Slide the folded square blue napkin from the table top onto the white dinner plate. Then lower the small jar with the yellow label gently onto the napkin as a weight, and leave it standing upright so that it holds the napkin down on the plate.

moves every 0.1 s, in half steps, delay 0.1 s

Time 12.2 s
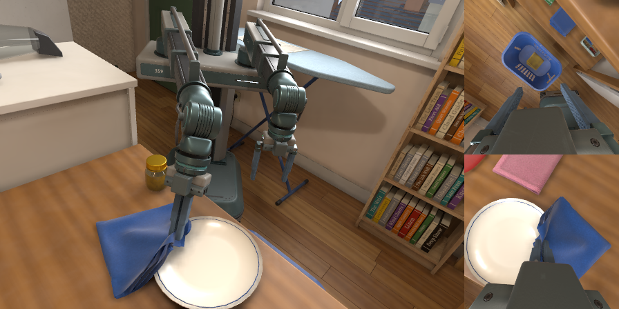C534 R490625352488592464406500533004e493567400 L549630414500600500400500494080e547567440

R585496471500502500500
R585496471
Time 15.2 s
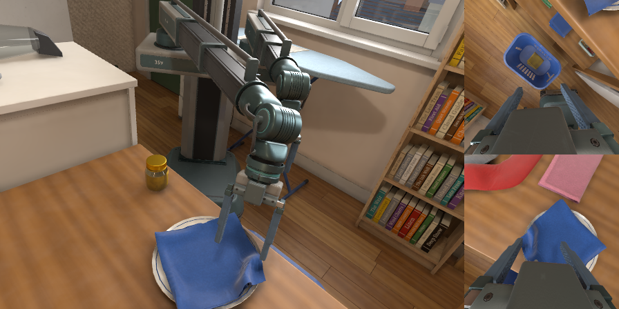C534 R523616341486592464406500535080e523558388 L549621414500600500400500494080e547558440

R498468501e497472497 L499468503e499472496
hold
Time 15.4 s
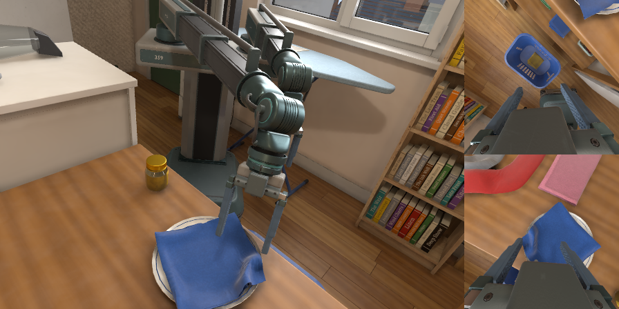C534 R523611341486592464406500535080e523553388 L549615415500600500400500494080e547553440

hold
hold
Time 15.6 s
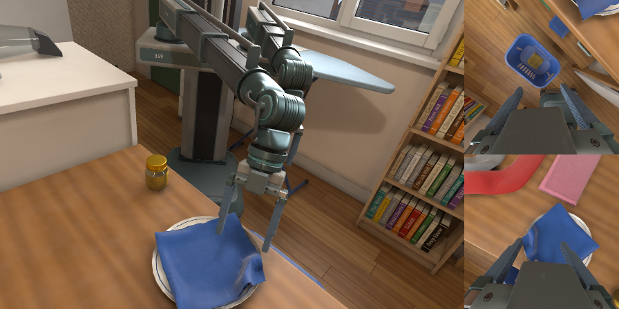C534 R523610341486592464406500535080e523552387 L549615415500600500400500494080e547552440

hold
R498496505
R483496523500496500500
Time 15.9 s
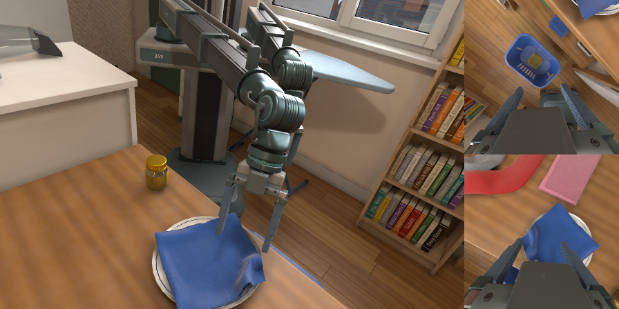C534 R523610341486592464406500535080e523552387 L549615415500600500400500494080e547552440

R463496543500490500500
R443496566500486500500
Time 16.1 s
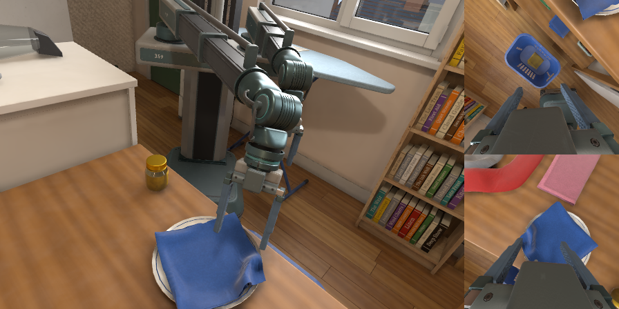C534 R521610343487593464406499533080e522552389 L549615415500600500400500494080e547552440

R433496578500484500500
R427496586500482500500
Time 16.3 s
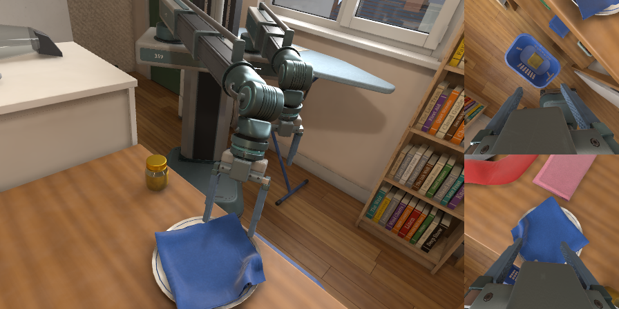C534 R514610350489593464404499528080e516552395 L549615415500600500400500494080e547552440

R426496589500482500500
R425498587502482499500
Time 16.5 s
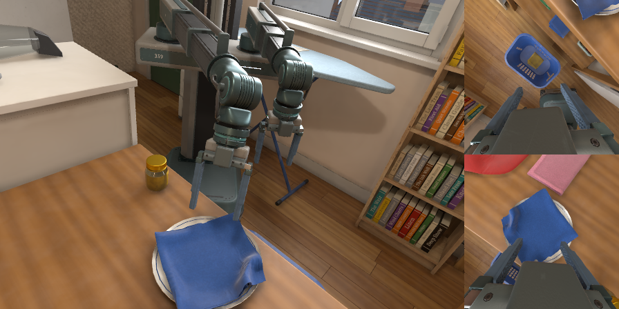C534 R507610359491593463402500522080e508552405 L549615415500600500400500494080e547552440

R427498586502482499500
R427498586502484499500
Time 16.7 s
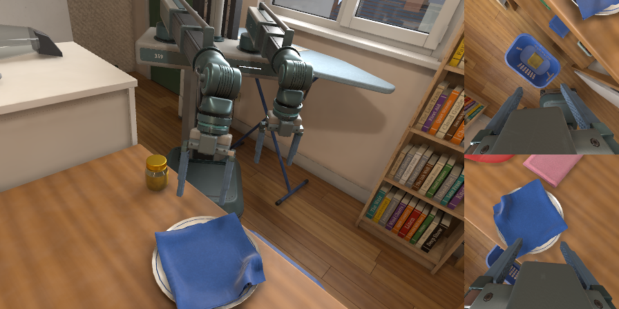C534 R499610368494593463401500515080e499552414 L549615415500600500400500494080e547552440

R427498586500484500500
R427498586500482500500
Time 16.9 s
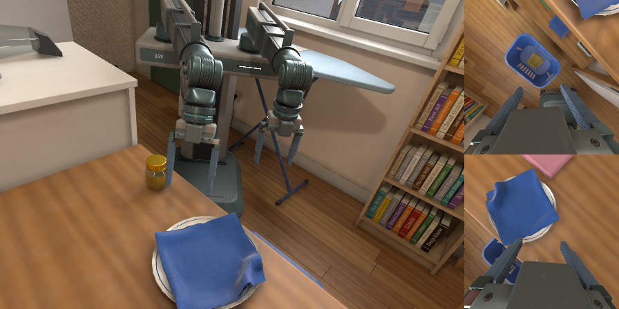C534 R492611377496593463400500509080e491552423 L549615415500600500400500494080e547552440

R427498586500482500500
R427498586502482499500
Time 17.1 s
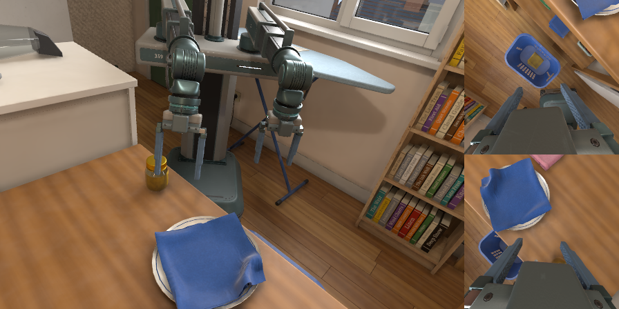C534 R485611386499593463400500503080e483552432 L549615415500600500400500494080e547552440

R428498584503484501500
R444498567501486502500
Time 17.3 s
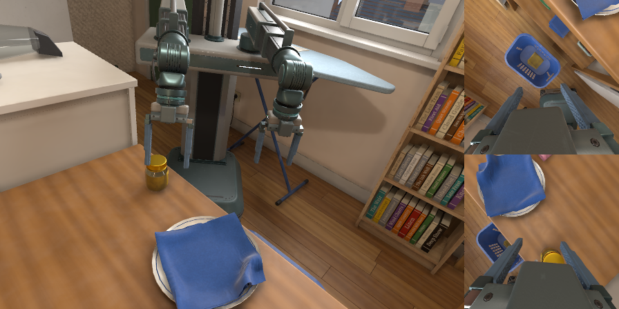C534 R477611395502593464400500496080e475552441 L549615415500600500400500494080e547552440

R462498548500490500500
R479498525
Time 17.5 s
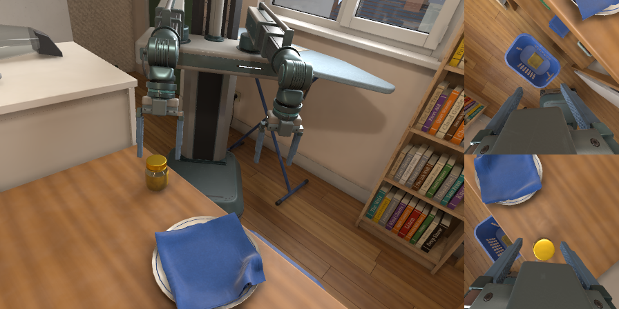C534 R473611400503593464400500492080e469552448 L549615415500600500400500494080e547552440

hold
hold
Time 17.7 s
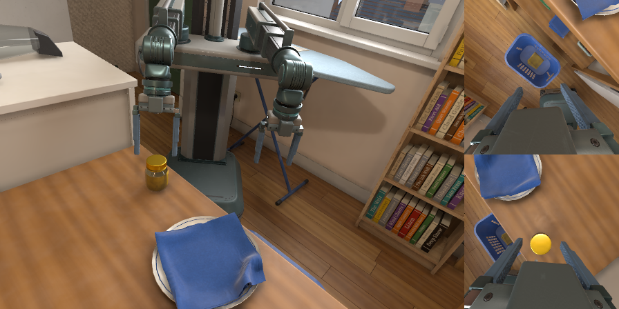C534 R470611403504593464400500490080e466552451 L549615415500600500400500494080e547552440

hold
hold
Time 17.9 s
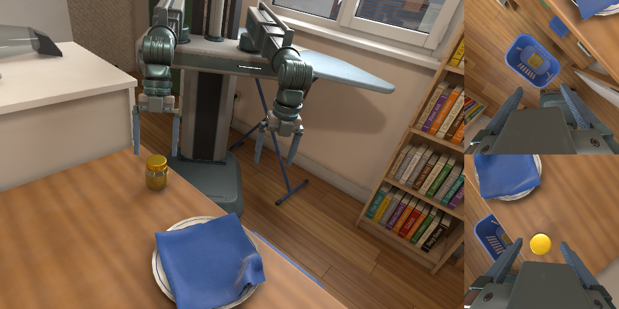C534 R470611403504593464400500490080e466552451 L549615415500600500400500494080e547552440

R501506502e500510500 L501506502e499510496
R499522503e500526500 L500522500e499526496
R499540503e501540497 L500540500e499540496
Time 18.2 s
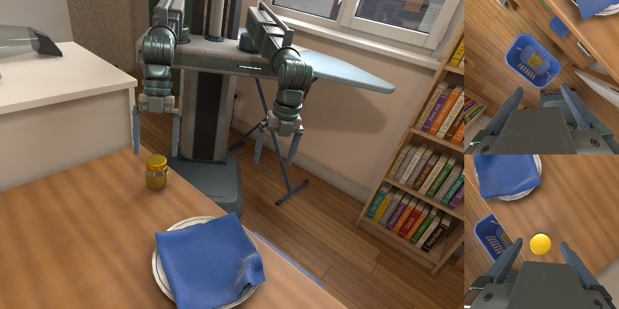C534 R470611403504593464400500491080e466552451 L549615415500600500400500494080e547552440

R500552500e502546493 L499552503e499546498
R501558502e503548490 L499558503e499548498
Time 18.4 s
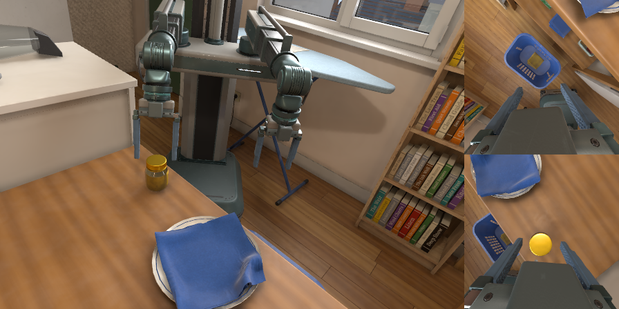C534 R470615403503593464400500491080e466556451 L549619414500600500400500494080e547556440

R501556502e502546493 L501558502e499546498
R499554503e501546497 L500556500e499546496
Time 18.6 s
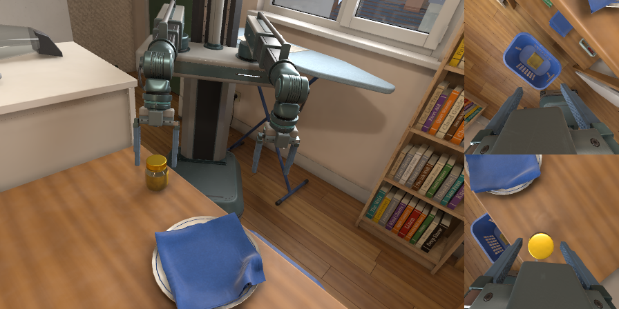C534 R470621403503594466400500491080e466562450 L549625415500600500400500494080e547562440

R499544503e499546504 L501546502e499546498
R499528503e498534507 L501530502e499534498
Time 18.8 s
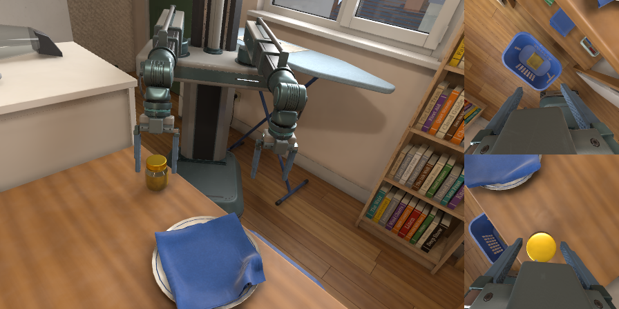C534 R470626403503594466400500491080e466567450 L549630414500600500400500494080e547567440

hold
R500496500
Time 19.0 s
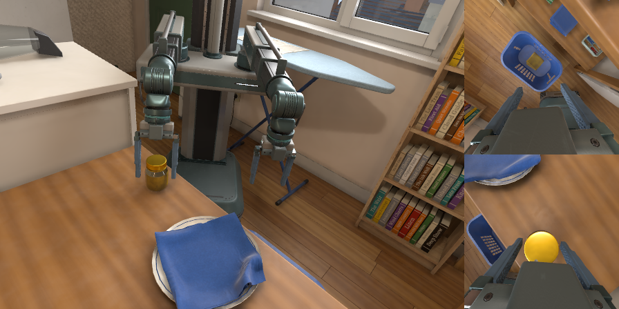C534 R470630404503593465400500491080e466571451 L549634415500600500400500494080e547571440

hold
hold
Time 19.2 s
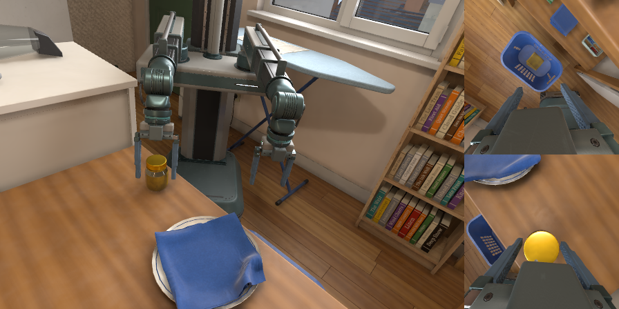C534 R470630403504593464400500491080e466571451 L549634415500600500400500494080e547571440

R501496502500500500460
R501496502500500500460
R501496502500500500460
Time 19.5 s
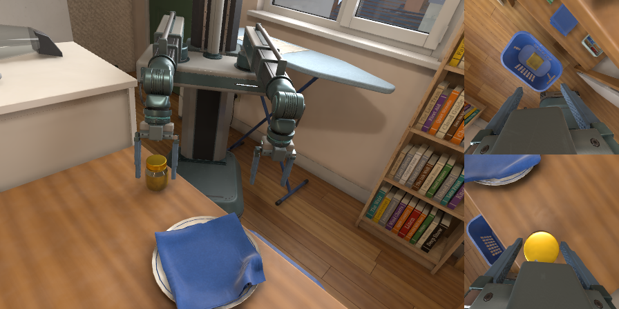C534 R470630403504593464400500491080e466571451 L549634415500600500400500494080e547571440

hold
R500496500500500500460
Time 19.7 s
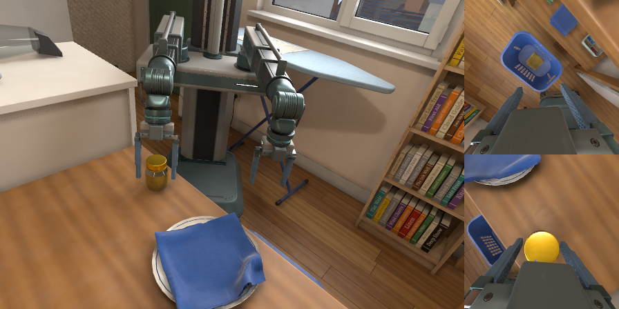C534 R470630403504593464400500491072e466571451 L549634415500600500400500494080e547571440

R498496501500500500460
R498496501500500500490
